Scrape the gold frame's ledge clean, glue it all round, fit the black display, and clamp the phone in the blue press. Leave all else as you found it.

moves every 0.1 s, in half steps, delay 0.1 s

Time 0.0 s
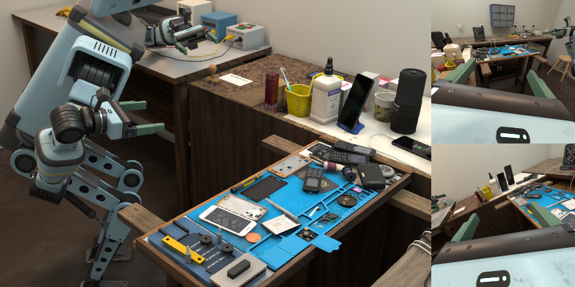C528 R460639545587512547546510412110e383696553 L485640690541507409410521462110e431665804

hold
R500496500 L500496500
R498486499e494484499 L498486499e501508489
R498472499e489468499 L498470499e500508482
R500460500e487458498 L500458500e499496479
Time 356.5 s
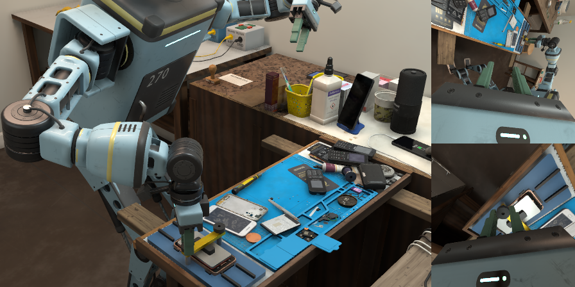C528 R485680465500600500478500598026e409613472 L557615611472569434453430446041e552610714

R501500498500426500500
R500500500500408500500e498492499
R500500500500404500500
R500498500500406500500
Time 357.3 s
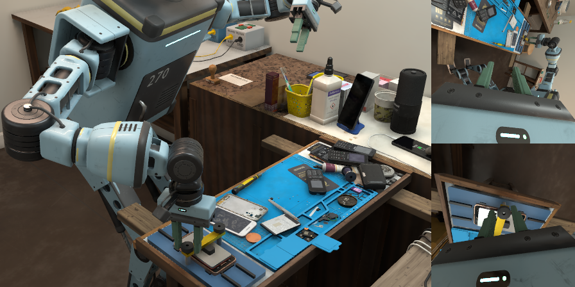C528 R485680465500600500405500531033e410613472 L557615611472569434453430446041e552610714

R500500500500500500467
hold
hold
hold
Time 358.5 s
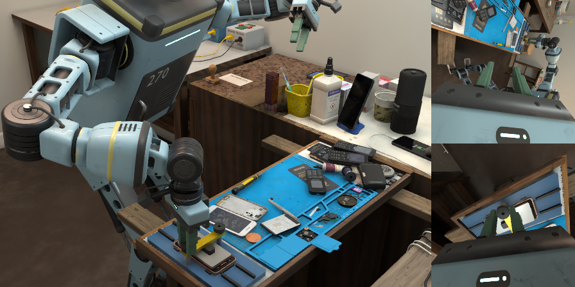C528 R485680465500600500451500587026e410613472 L557615611472569434453430446041e552610714

hold
R501500498500506500513
hold
hold
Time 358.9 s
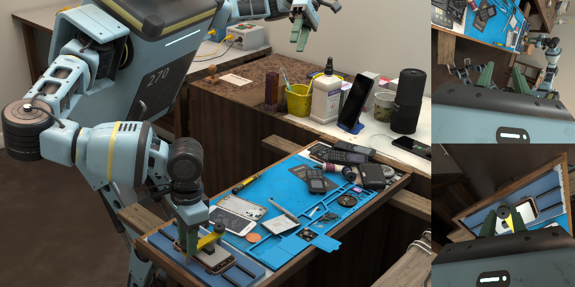C528 R485680465500600500453500588037e410613472 L557615611472569434453430446041e552610714

hold
R500498500
R502482501500498500500
R504468502500494500500
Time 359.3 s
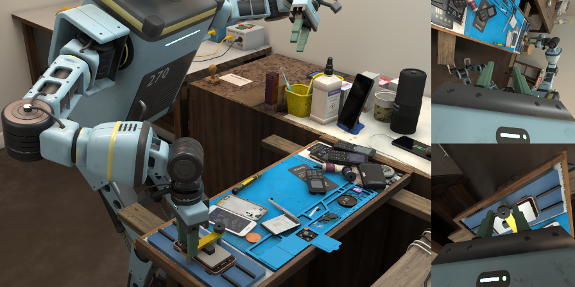C528 R485680465500600500454500589039e410613472 L557615611472569434453430446041e552610714

R507472508500482500500
R513484515500468500500
R519494520500456500500
R524500523500448500500
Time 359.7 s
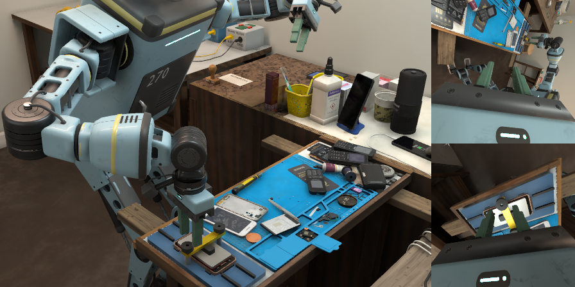C528 R487675467500600500439500579039e411612472 L557615611472569434453430446041e552610714

R531502528500434500500
R534500535500424500500e535502497
R537500538500420500500
R536500535501420498500
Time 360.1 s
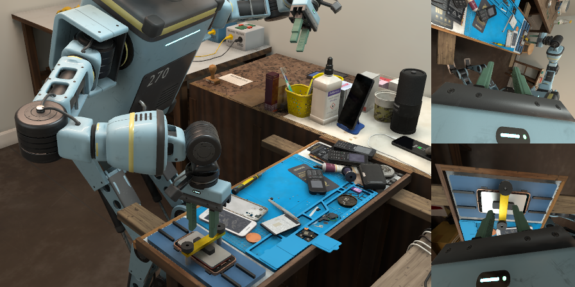C528 R494675474500600500408500540039e417613471 L557615611472569434453430446041e552610714

R532500531502428501500
R527500527500438500500
R523506522500452500500
R514514516501466498500
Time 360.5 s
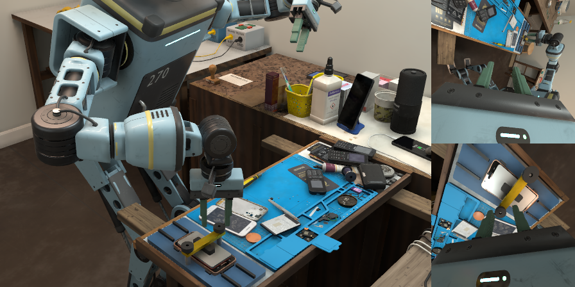C528 R501675480500600500400500490039e424615471 L557615611472569434453430446041e552610714

R507524508501482498500
R501530503500494500500
R500522500
hold
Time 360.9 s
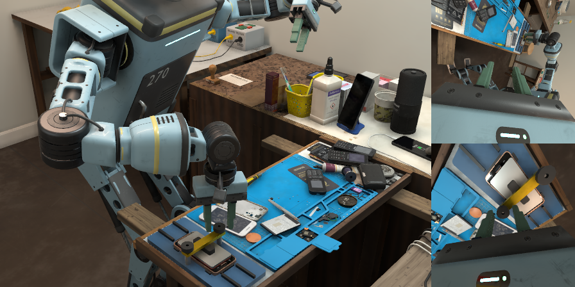C528 R502680482500600500402500478039e426617471 L557615611472569434453430446041e552610714

hold
hold
R500500500500500500460
hold
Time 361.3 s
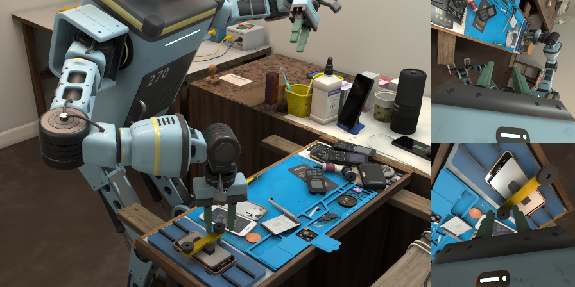C528 R502680482500600500402500478039e427617472 L557615611472569434453430446041e552610714

hold
hold
R500500500500524500500
R500500500500566500500e503496499
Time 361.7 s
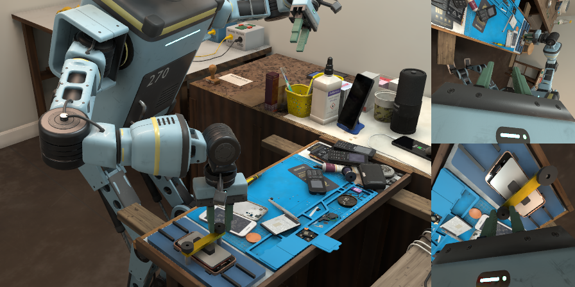C528 R502680482500600500402500480026e427617472 L557615611472569434453430446041e552610714

R500500500500596500500
R502500501500606500500
R502500501500584500500
R503500499500546500500
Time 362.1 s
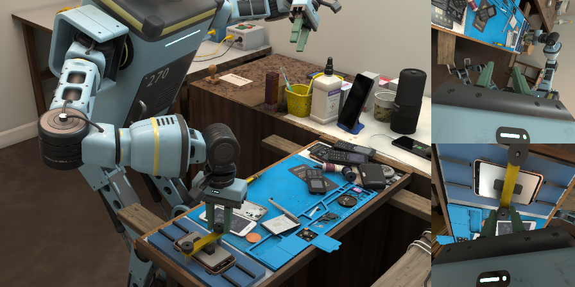C528 R502681482500600500410500543027e426617472 L557615611472569434453430446041e552610714

hold
hold
R503500499500540500500
R503500499498572499500
